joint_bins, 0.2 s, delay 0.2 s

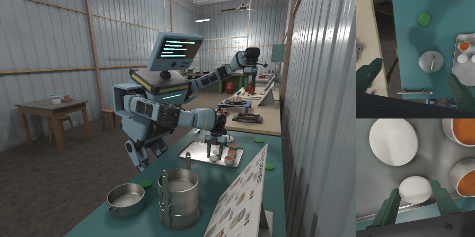R joints 112 10 -102 87 82 -88 -21, 492 -36 23, 4 -20 -98, 98 18 0, 53. L joints 147 55 -94 82 -74 115 -149, 499 390 365, -1 0 -100, 0 -100 0, 110. Torso joints 415. Base. Camera 986 -897 534, -63 72 -28, 76 65 -3

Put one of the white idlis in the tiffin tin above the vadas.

133 129 133 131 133 122 130 114 128 128 128 128 128 128 128 255 128 128 128 128
